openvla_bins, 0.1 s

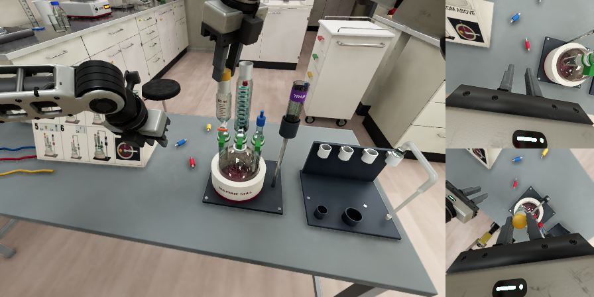R 3 -158 407, -19 59 78, 68 -49 54, 27. L -162 -18 488, 8 34 94, 98 12 -13, 24. Base. Head 8 42. Camera 516, 0 -74 -67

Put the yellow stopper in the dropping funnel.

128 128 128 128 128 128 0 128 128 128 128 128 128 55 128 128 128 128 128
